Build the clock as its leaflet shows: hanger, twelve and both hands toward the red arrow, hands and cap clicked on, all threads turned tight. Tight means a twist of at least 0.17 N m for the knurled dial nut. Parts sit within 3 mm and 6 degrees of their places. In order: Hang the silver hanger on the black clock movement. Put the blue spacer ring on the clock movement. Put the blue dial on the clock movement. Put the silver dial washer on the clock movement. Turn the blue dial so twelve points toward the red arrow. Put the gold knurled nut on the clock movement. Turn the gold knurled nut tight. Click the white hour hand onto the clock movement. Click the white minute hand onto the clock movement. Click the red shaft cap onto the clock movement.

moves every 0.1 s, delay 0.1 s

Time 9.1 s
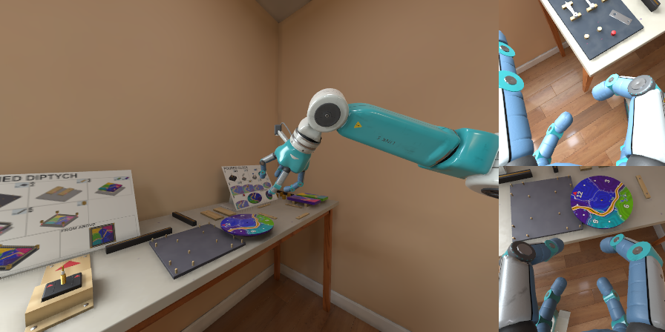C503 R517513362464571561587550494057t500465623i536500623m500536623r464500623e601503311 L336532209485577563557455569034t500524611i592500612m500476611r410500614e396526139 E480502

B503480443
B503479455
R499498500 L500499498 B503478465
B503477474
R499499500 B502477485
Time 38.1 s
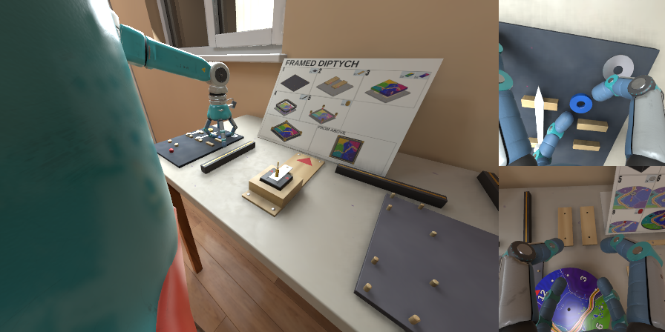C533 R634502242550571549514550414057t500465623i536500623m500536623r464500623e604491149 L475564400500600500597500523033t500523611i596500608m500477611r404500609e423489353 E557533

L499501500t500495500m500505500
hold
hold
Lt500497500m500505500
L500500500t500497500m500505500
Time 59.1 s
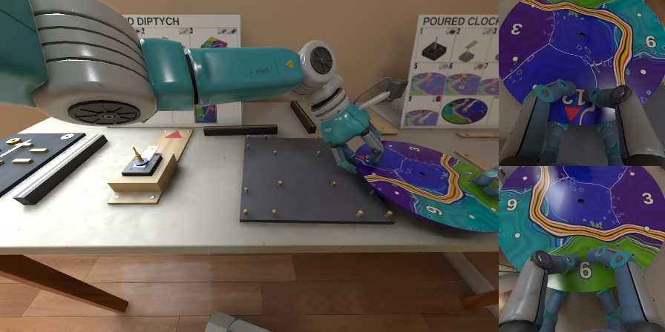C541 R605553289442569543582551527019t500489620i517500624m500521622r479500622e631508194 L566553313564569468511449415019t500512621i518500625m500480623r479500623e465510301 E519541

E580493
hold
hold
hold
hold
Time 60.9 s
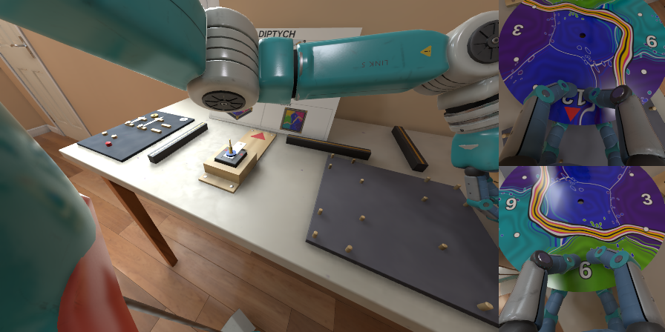C539 R615541245462569562586551495019t500489620i516500623m500521623r479500622e609503145 L588541282547570446479449416019t500512621i516500624m500479623r479500623e490509316 E542539

R470480520498495498500 L464481516501496501500
R468484521498495498500 L462485517501496502500
R467487522498495498500 L461487517502496502500e465503518
R466489522498495499500 L461489517502496501500
R466491522498495499500 L460491517502496502500
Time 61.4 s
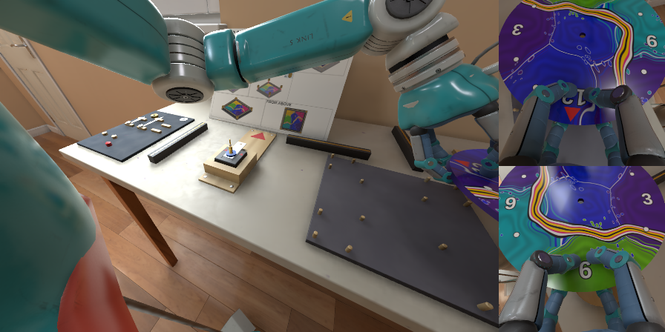C539 R599531257459571558587550501019t500489620i516500623m500521623r479500622e613502155 L568532291552569450486449415019t500512621i516500624m500479623r479500623e471511329 E542539

R466492522498495498500 L460492517502496502500
R466493522498495498500 L460493517502496502500
R465495522498495498500 L460495517502495502500
R465495523499495498500 L460496518502495502500
R465496523499495498500 L460496518502496502500
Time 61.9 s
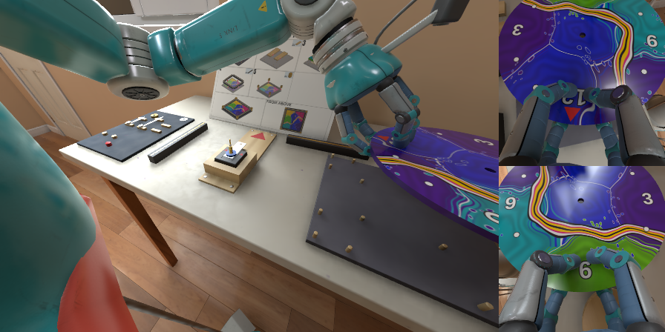C539 R578528271453571553586550509019t500489620i516500623m500522623r479500622e614507175 L545528302557569455495449414019t500512621i516500624m500479623r479500623e443511336 E542539

R465497523498495498500 L460496517502496502500
R465497523498495498500 L460497517501495502500
R465498523498495498500 L460498517501495502500
R464499523498495498500 L460499517502496502500
R464499523499494498500 L460499517502496502500e458488492
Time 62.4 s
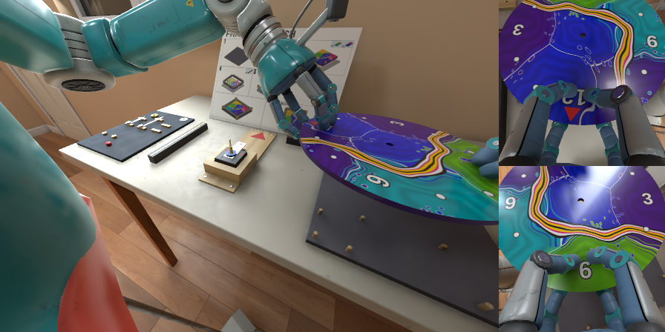C539 R561527283449570549585550516019t500489620i516500623m500522623r479500622e611509191 L525527311560569460502449414019t500512621i516500624m500479623r479500623e422508335 E542539

R464499523499494498500 L460499517502495502500
R464500523498495498500 L460500517501495502500
R464501523499495497500 L460500518501496502500
R464501523499495497500 L460501517502496502500
R464502523499495498500 L460502517502495502500
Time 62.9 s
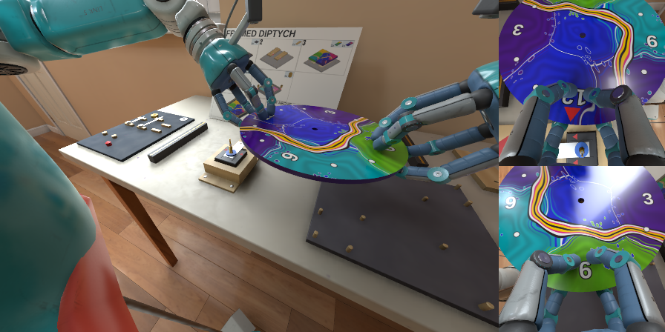C539 R541527296444570544583551524019t500489620i516500623m500522623r479500622e602509211 L503528321563569465509449415019t500512621i516500624m500479623r479500623e398499328 E542539

R464503524499494498500e473499532 L459503517501495502500
R464504524499494497500e471498531 L460503518501495502500
R465505523498495497500e472494530 L460505518501495502500
R465507523498495497500e471492528 L461507517501495502500
R469509521499495497500e471493524 L464508515502496502500
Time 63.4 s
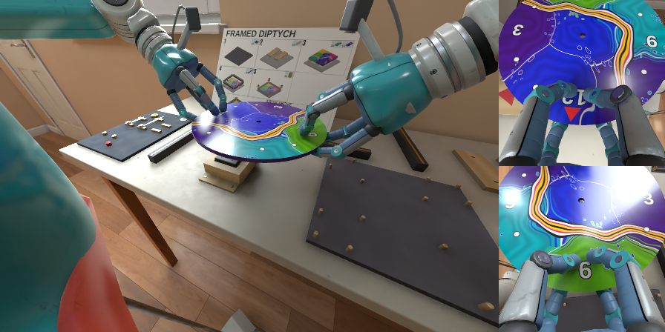C539 R522530310440570539580551532019t500489620i516500623m500522623r479500622e588509228 L481530331566569471517449416019t500512621i516500624m500479623r479500623e380490316 E542539

R476510516499496497500e476495517 L472510512502497502500
R484510510e484496510 L481510508501498502500
R492508505499499497500e491498505 L490507505
R498505502e497498501 L496504502
Re500497501
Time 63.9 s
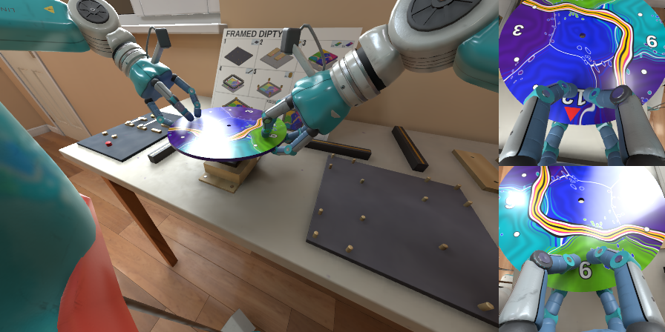C539 R510535318438570536578551536019t500489620i516500623m500522623r479500622e576508236 L469536337568569475521449417019t500511621i516500624m500479623r479500623e374491307 E542539

hold
hold
R501501499 L500501499
R501504498499499497500 L500504499502500502500
R501506497500499497500 L499506499
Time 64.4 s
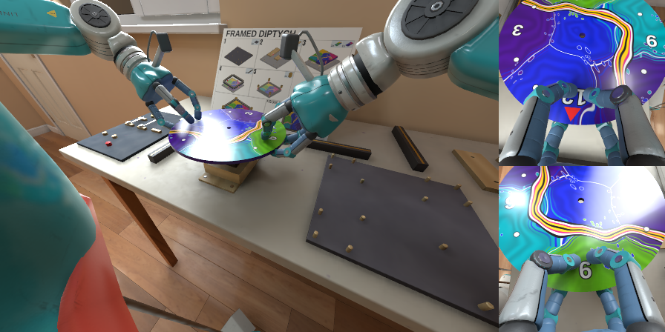C539 R510537318438570536578551536019t500489620i516500623m500522623r479500622e576508236 L469537337568569475521449417019t500511621i516500624m500479623r479500623e374492307 E542539

R500508497 L499509498502500501500
R500510498 L499510499
R500510499499500497500 L499510500
R500508499 L499507500
R500505499 L499505500
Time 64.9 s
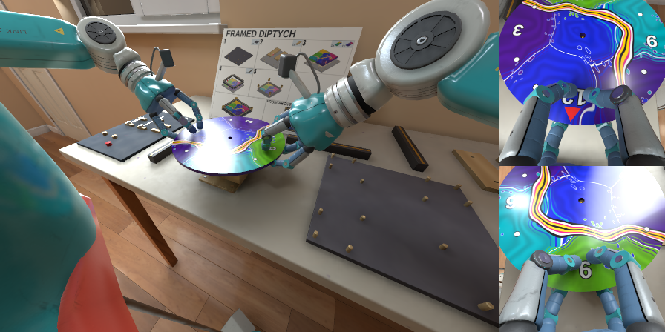C539 R510542318439570536579550536018t500490619i516500623m500522623r479500622e576510234 L469543336569569476521450416019t500511621i516500624m500479623r479500623e374495306 E542539

R500502499
hold
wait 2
R500499499 L499499500
R500500500 L499500500
R500502500 L499501500
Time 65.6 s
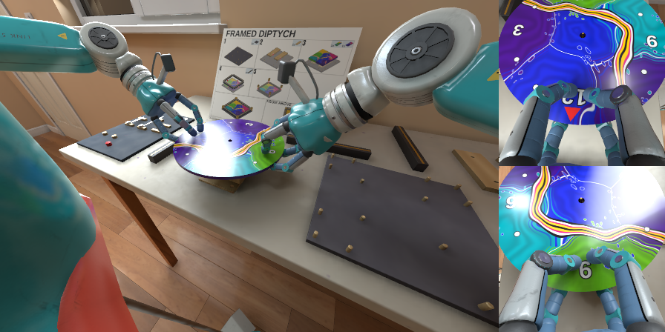C539 R510543318439570536579550536018t500490619i516500623m500522623r479500622e575511234 L469544336569569476521450416019t500511621i516500624m500479623r479500623e375496306 E542539

R500503499 L499503500
R500504499 L499504500
R500504499 L499504500
R500504499 L499504500
R500505499 L499504499
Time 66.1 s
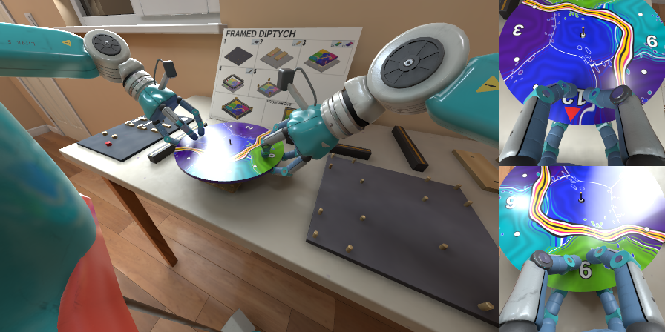C539 R510546318439570536579550536018t500490619i516500623m500522623r479500622e575512234 L469547337569569476521450416019t500511621i516500624m500479623r479500623e375498306 E542539

R500505499 L499504500
R500504499 L499504500
R500504499 L499504500
R500504499 L499504500
R500504500 L499504500
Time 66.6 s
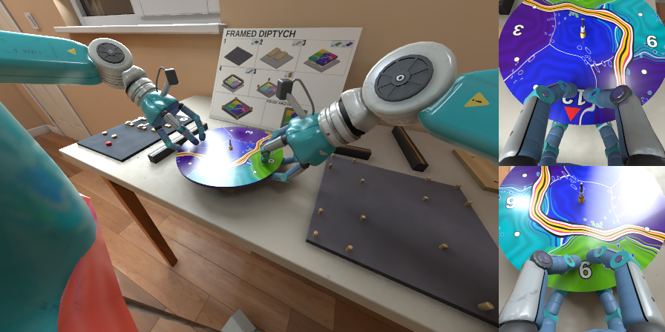C539 R510549318439570536579550536018t500490619i516500623m500522623r479500622e574513233 L469550336569569476521450416019t500511621i516500624m500479623r479500623e376499305 E542539

R500504500 L499504500
R500498500498500498500 L500499500500500501500
L499498500500500502500
R500499500
hold
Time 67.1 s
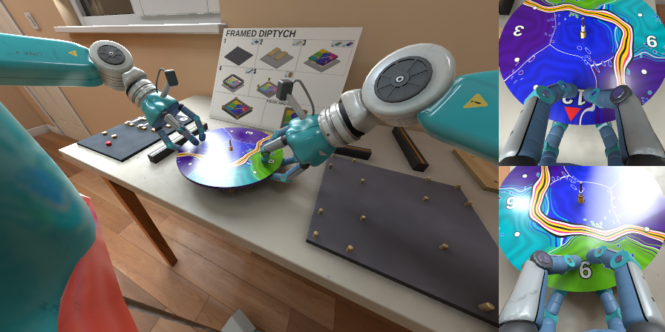C539 R510549318438570536578550536018t500490619i516500623m500521623r479500622e574513233 L469550336569568476520449416019t500511621i516500624m500479623r479500623e376500305 E542539

hold
hold
R500499500501499498500t500503499i483500491m500485493r514500494 L499499500501500503500t500495498i486500494m500513495r512500496
Rt500496501i492500495m500492496r507500497 Lt500499499i496500498m500504499r504500499
Rt500484504i508500499m500505499r495500500 Lt500501500i501500500m500499500r499500500
Rt500476504i518500500m500512500r487500501 Lt500503500i502500500m500498500r498500500
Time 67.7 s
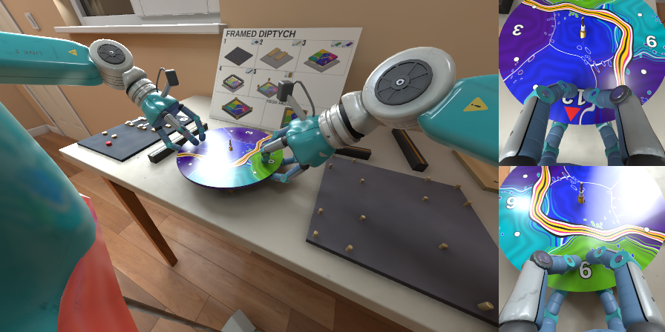C539 R510549318438569537578550537018t500490619i516500623m500522623r479500622e574514233 L469550337569569476521450416019t500511621i516500624m500479624r479500623e376500305 E542539

Rt500477503i520500501m500514500r485500501 Lt500504500i504500500m500497499r497500499
Rt500488501m500513501 L499499500501499502500t500507501i506500500m500497499r496500499
Ri507500500m500506500r495500500 Lt500517501i517500499m500487499r486500499
Ri502500500m500501500 L500498499t500518502i519500499m500486500r485500500
Rm500499500 Lt500514501i513500499m500490500r490500500
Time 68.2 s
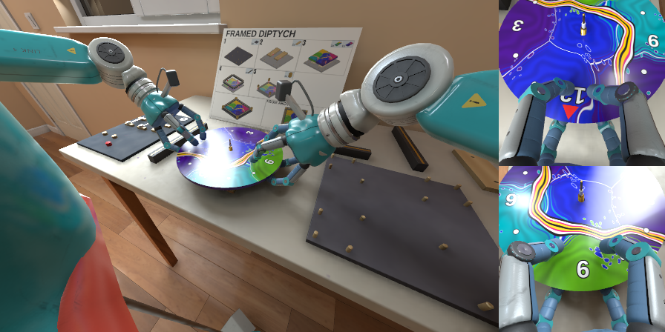C539 R510549318439571536579549537057t500465623i535500623m500536623r465500623e574513234 L468550337567570477523451416039t500523622i526500623m500471623r470500622e376498306 E542539

Lt500507501i506500500m500497500r498500501
Lm500501500
Lt500502500
Lt500501500r501500500
hold
R500499499
hold
R501499499 L499499500
R503498498 L497499500
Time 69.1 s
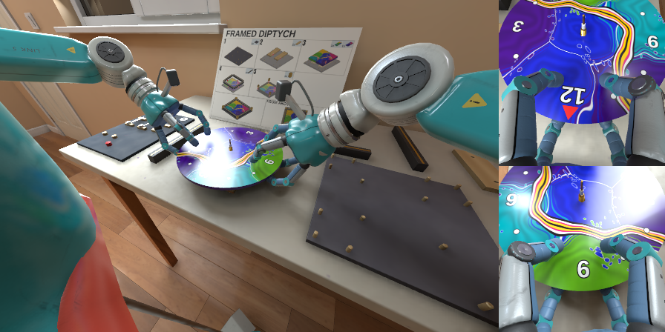C539 R510549318439571536579549537056t500465623i535500623m500535623r465500623e574513234 L469550337567570477523451416056t500534623i535500623m500465623r465500623e376498306 E542539

R506498496 L495499501
R510497494 L492498503
R513495492 L488497504
R515489491 L487495504
R514484490501500499500 L487493504
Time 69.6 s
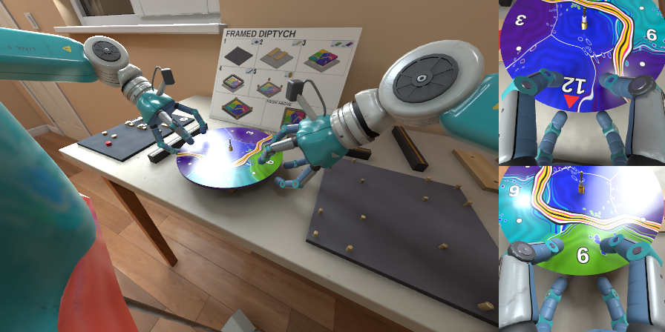C539 R514548315439571536579549537056t500465623i535500623m500535623r465500623e578513231 L465550338567570477523451416056t500534623i535500623m500465623r465500623e374497304 E542539

R511481485505499497500 L487488504
R507481479509496493500 L488483504
R504485471513494489500 L489479503
R501491466517493486500e520504477 L489477503
R499497464518492485500e517507476 L489476504
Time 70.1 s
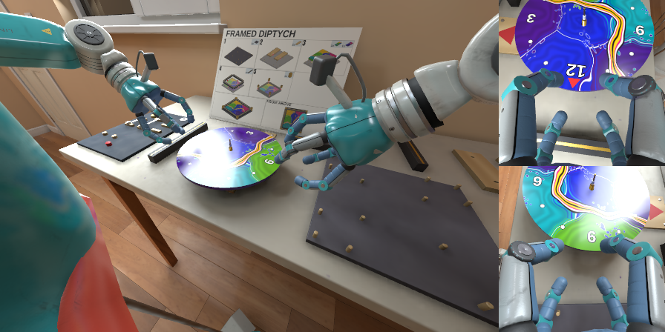C539 R520540305445572543581535547056t500465623i535500623m500535623r465500623e590512224 L458543340567570477523451416056t500534623i535500623m500465623r465500623e371493302 E542539

R499499467516492485500e513506479 L489477504
R499500475512494488500 L492482503
R499501483508496492500 L495488502
R499501492 L497494500
R500499498
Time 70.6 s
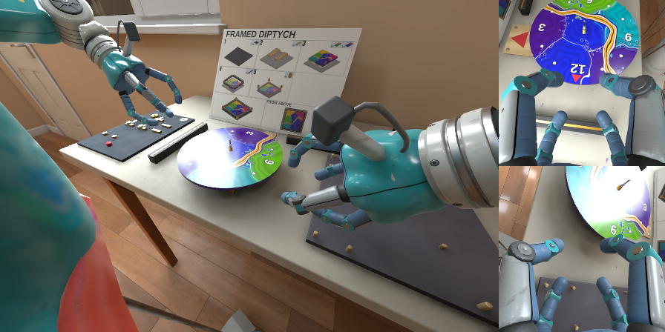C539 R520540290457571556579501561056t500465623i535500623m500535623r465500623e596515213 L454533342567571477523451416056t500534623i535500623m500465623r465500623e369488301 E542539

L500499500
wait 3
Lt500503501i504500501m500498501r496500501
Lt500513503i517500502m500488503r483500502
Lt500523503i541500497m500474503r460500498
Lt500532500i552500488m500467500r448500489
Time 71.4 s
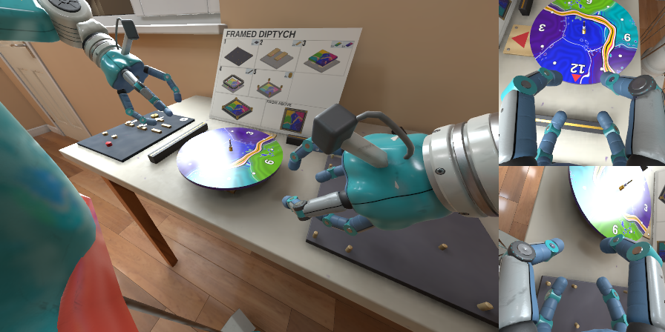C539 R520540290457571556579500561056t500465623i535500623m500535623r465500623e596515213 L453533342567571477523451416069t500542625i544500625m500459625r457500625e369488301 E542539

Li544500485m500472497r455500484
Lt500517497i521500490r477500489
Li510500493r491500494
Li506500495r497500497
Lt500500499m500500499r495500495
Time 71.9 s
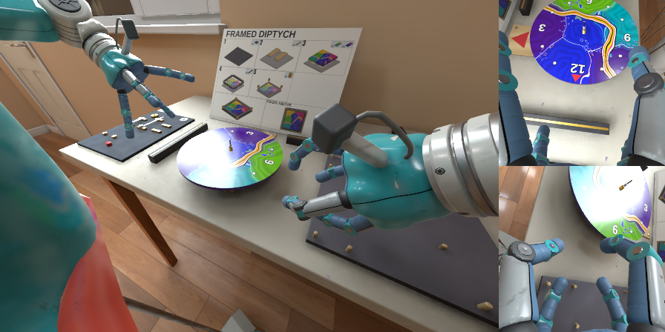C539 R520540290457571556579500561056t500465623i535500623m500535623r465500623e596515213 L453533342567571477523451416126t500572624i591500613m500428624r409500613e369488301 E542539

L499499502t500490500m500509500
L498500507t500488500m500512500
L497500515499498502500t500489500m500511500
L495501522498496505500t500492499m500510499
L494502526496495507500t500494499m500511499
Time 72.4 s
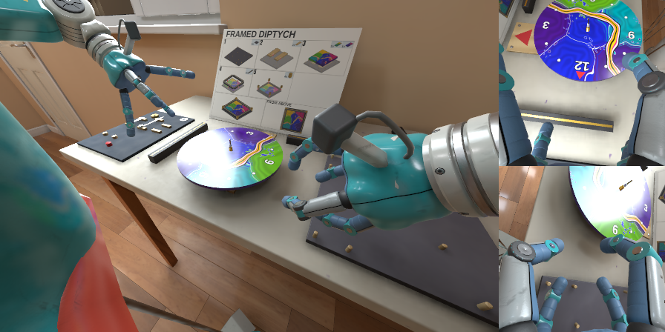C539 R520540290457571556579500561056t500465623i535500623m500535623r465500623e596515213 L453533347566572478526451417107t500560624i596500609m500440624r408500612e371487305 E542539

L494503528495493509500t500495500m500511500
L495504527495490511500t500495500m500512500
L495504525495489512500t500493500m500513497
L495504524495488512500t500492500m500512495
L496504522495488512500t500492500m500512491
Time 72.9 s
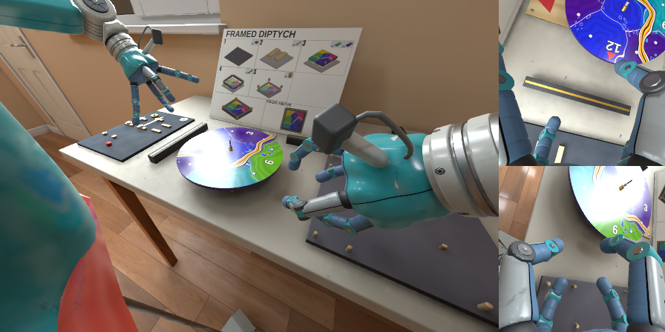C539 R520540290457571556579500561056t500465623i535500623m500535623r465500623e596515213 L450536361556580480545450426084t500552623i596500609m500455623r408500612e376481314 E542539

L496504520496488512500t500492499m500513490
L496503519497487512500t500493497m500511493
L496503518497487512500t500491494m500504496
L496504518497487512500t500489492m500503499
L497505517497486512500t500488491m500503500
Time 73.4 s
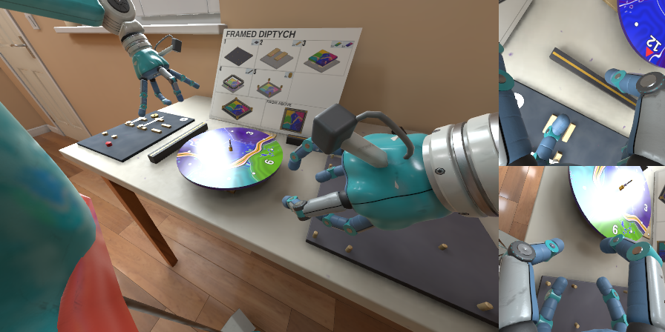C539 R520540290457571556579500561056t500465623i535500623m500535623r465500623e596515213 L447539374539591485574460446053t500538619i596500609m500472611r408500612e385477324 E542539

L497505516498486512500t500490494
L497505515499486511500t500497500i499500500m500504499
L497506515499486511500t500501502i496500503m500508497r498500498
L497506515500486511500t500502500i501500500m500500499r496500496
L497506516500486510500t500499497m500498500
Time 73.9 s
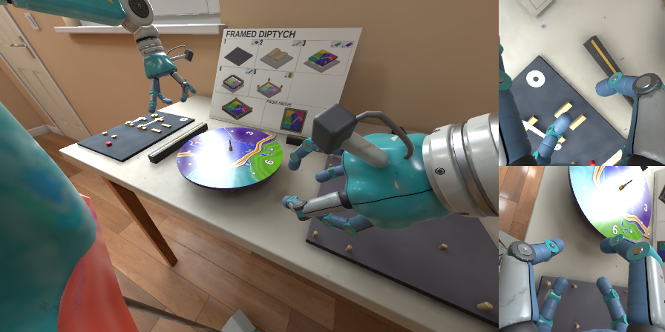C539 R520540290457571556579500561056t500465623i535500623m500535623r465500623e596515213 L445542382523597490591475468039t500529614i595500610m500476611r408500612e391479329 E542539

L497508515501486510500t500497497m500496501
L497509515501485511500t500496498r497500497
L497510515502486510500r497500497
L497513515502487509500
L497514514502489508500
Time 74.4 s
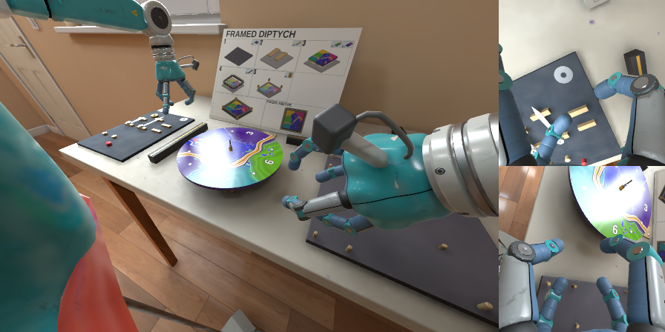C539 R520540290457571556579500561056t500465623i535500623m500535623r465500623e596515213 L443548391506600495600494494038t500526611i596500608m500475611r408500613e399483334 E542539

L497514511502492506500
L498511506501495503500
L499506502
L499502500
hold
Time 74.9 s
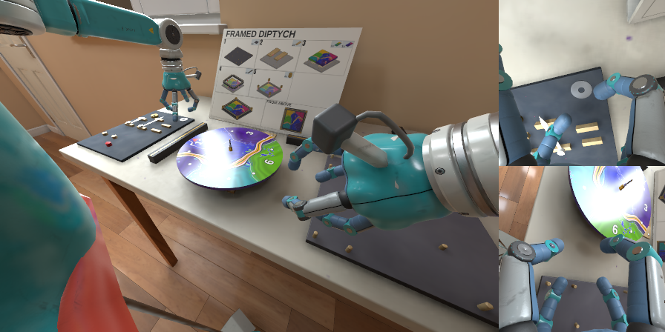C539 R520540290457571556579500561056t500465623i535500623m500535623r465500623e596515213 L442555396497600498600503508038t500525611i596500608m500474611r409500613e405488337 E542539

L500499499
hold
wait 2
L499502499
L498505499
L498510498
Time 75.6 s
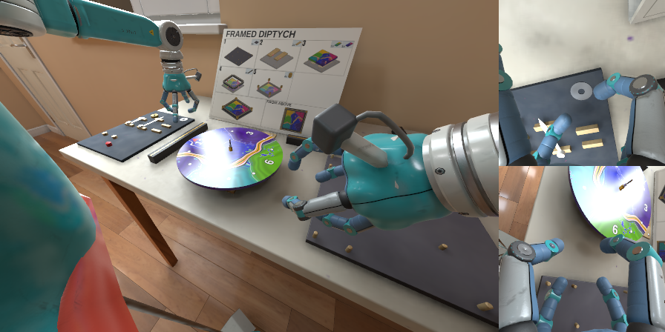C539 R520540290457571556579500561056t500465623i535500623m500535623r465500623e596515213 L442556396498600498600503508038t500525611i596500608m500474611r409500613e405488337 E542539

L499512498
L499511499
L499507500
L500503499
L500500499
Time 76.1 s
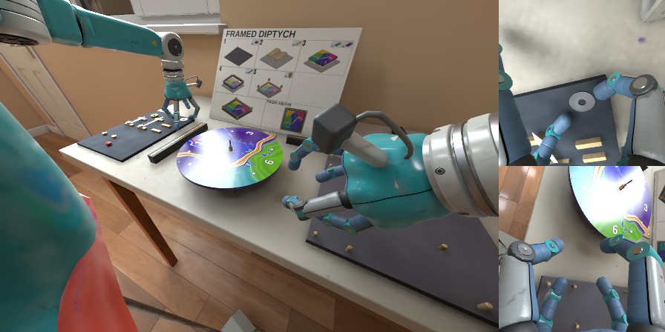C539 R520540290457571556579500561056t500465623i535500623m500535623r465500623e596515213 L442561396498600498600503507038t500525611i596500608m500474611r409500613e406491336 E542539

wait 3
L500500499
L500501499
L499501499
L499501500t500496500m500504500r495500496
hold
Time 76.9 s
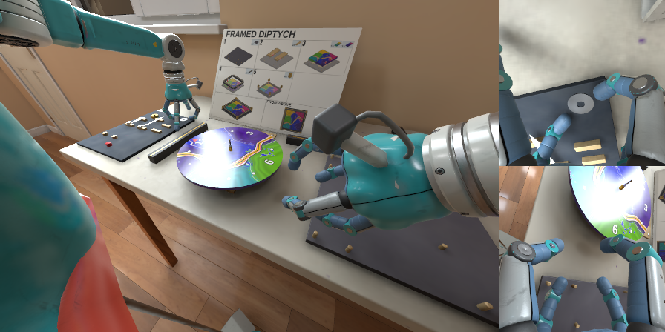C539 R520540290457571556579500561056t500465623i535500623m500535623r465500623e596515213 L442562396498600498600502507036t500525610i596500608m500475611r408500612e406492336 E542539

Lm500504501
Lt500497501m500504500
Lm500505500
Lt500498501m500505500
Lt500497501m500505500
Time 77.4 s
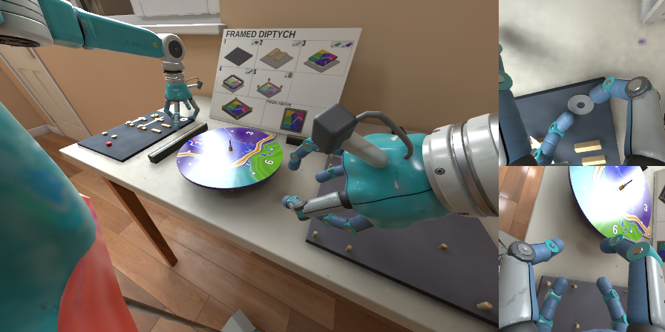C539 R520540290457571556579500561056t500465623i535500623m500535623r465500623e596515213 L442562396498600498600502507026t500520610i596500608m500481611r404500609e406492336 E542539

L498501499t500497501m500505500
Lt500497501m500505500
Lt500500499i499500501m500503498
R499499500 Lt500498498i496500504m500506496r503500502
Li495500504r505500504
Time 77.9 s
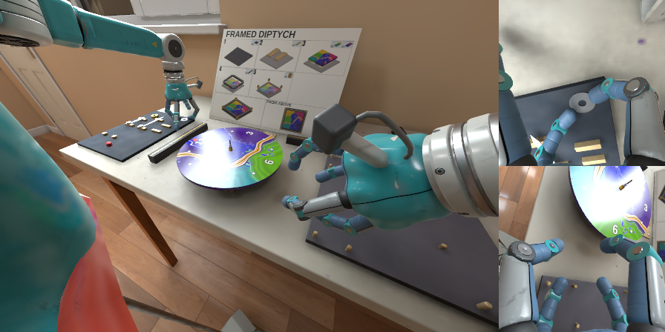C539 R520540290457571556579500561056t500465623i535500623m500535623r465500623e596515213 L442562396498600498600502507022t500519611i596500609m500484612r404500609e406491336 E542539

L499500499t500496499i495500504m500506497r505500505
L499501499i495500504r505500504
Li495500504r505500504
Li495500504
Lt500496498i494500504
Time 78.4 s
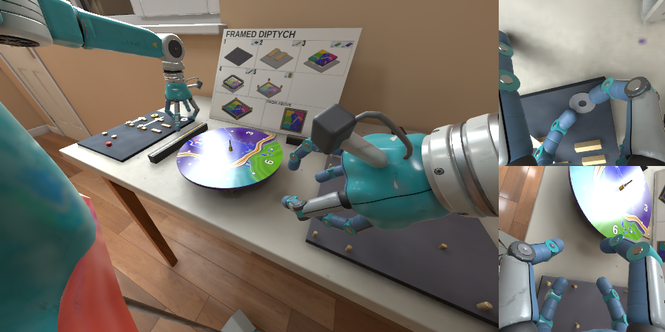C539 R520540290457571556579500561056t500465623i535500623m500535623r465500623e596515213 L442562396498600498600502508022t500519611i589500615m500484611r413500616e406492336 E542539

hold
hold
L499498499i498500501r499500499
L499496499i497500502
L500490498
L502482496
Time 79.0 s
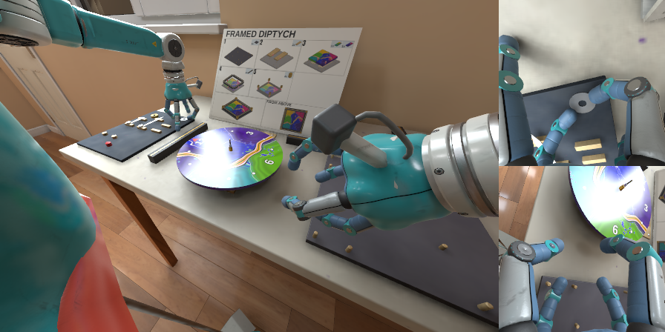C539 R520540290457571556579500561056t500465623i535500623m500535623r465500623e596515213 L442562396498600498600503508022t500519611i584500618m500483612r415500618e406491336 E542539

L506473491
L511466485
L517464476
L522465469
L526470464
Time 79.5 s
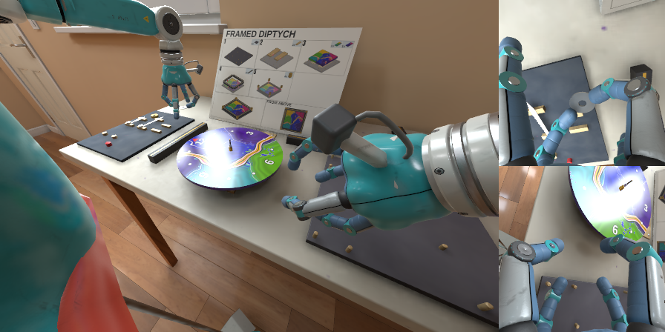C539 R520540290457571556579500561056t500465623i535500623m500535623r465500623e596515213 L447547389497600498600503508022t500519611i582500619m500483612r417500619e401483335 E542539

L528477461500500499500
L529482459
L530486457
L531489457501500500500
L531492456
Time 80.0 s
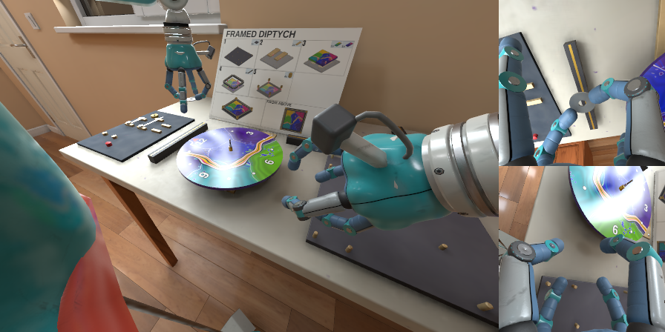C539 R520540290457571556579500561056t500465623i535500623m500535623r465500623e596515213 L462536367498600499600502508022t500519611i582500619m500483612r417500619e398477335 E542539

L532495456500500499500
L531498457
L531501456
L531503457
L527506462500500499500
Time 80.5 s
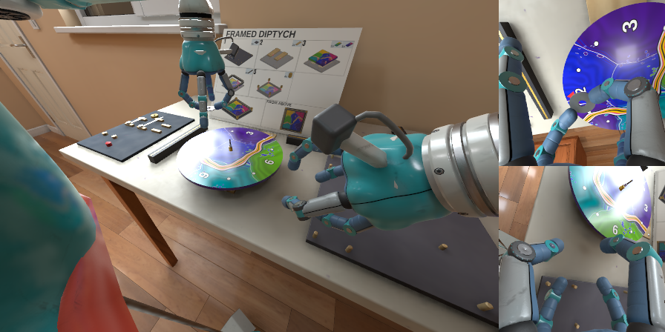C539 R520540290457571556579500561056t500465623i535500623m500535623r465500623e596515213 L479534343499600500600501507022t500519611i582500619m500483612r417500619e407484339 E542539

L522508468
L514508479
L507506489
L503502496
hold
